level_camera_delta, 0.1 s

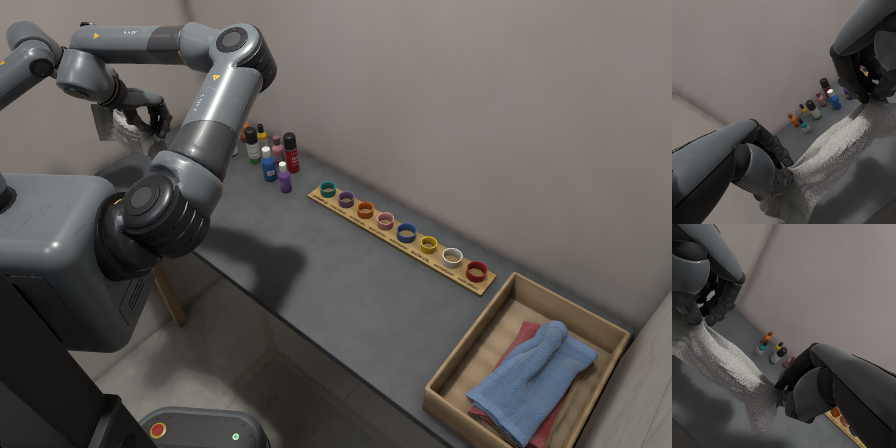R -448 659 939, 1 100 -1, 57 0 82, 0, tips 16 47 120, 25 60 124, 6 60 124, -13 54 121. L -572 661 1049, -1 100 -1, -70 -2 -71, 0, tips 17 -43 122, 25 -60 125, 6 -59 124, -13 -52 121. Base. Camera 933, -3 72 69, 100 4 0

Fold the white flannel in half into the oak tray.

R501496490500500500500t507529482i498477489m500488494r500501500 L501496490500500500499t506465479i498525489m500512494r500500500 B500500500
